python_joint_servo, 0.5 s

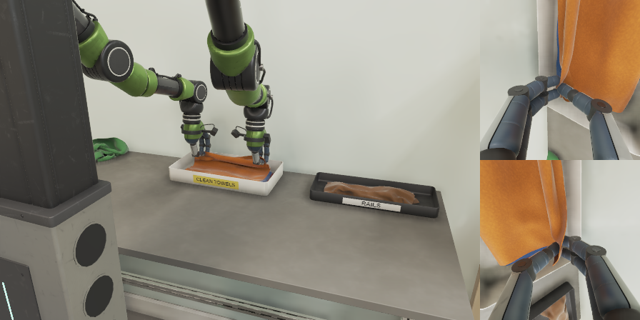R joints -11 33 40 2 -81 11, 686 -110 72, 53 0 -85, 85 0 53, 0, tips 0 -6 146, 12 5 148, -12 6 148. L joints -12 33 41 2 -81 11, 684 110 71, 53 0 -85, -85 0 -53, 0, tips 0 5 142, 12 -8 146, -12 -6 145. Torso joints 835. Base. Camera -494 -514 566, 86 35 -37, 38 -93 0
right.servo_j([-0.200, 0.583, 0.699, 0.031, -1.419, 0.195])
right.gripper.move(0.000)
right.move_thumb(0.000, -0.006, 0.146)
right.move_index(0.012, 0.005, 0.148)
right.move_middle(-0.012, 0.006, 0.148)
left.servo_j([-0.203, 0.574, 0.712, 0.028, -1.421, 0.199])
left.gripper.move(0.000)
left.move_thumb(0.000, 0.005, 0.142)
left.move_index(0.012, -0.008, 0.146)
left.move_middle(-0.012, -0.006, 0.145)
torso.move(0.835)
base.move(0.000, 0.000, 0.000)

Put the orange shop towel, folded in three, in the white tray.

right.servo_j([-0.205, 0.552, 0.747, 0.047, -1.531, 0.200])
right.move_thumb(0.000, 0.012, 0.137)
right.move_index(0.012, -0.010, 0.140)
right.move_middle(-0.012, -0.008, 0.141)
left.servo_j([-0.207, 0.532, 0.780, 0.048, -1.545, 0.202])
left.move_thumb(0.000, -0.005, 0.138)
left.move_index(0.012, 0.003, 0.141)
left.move_middle(-0.012, 0.003, 0.140)
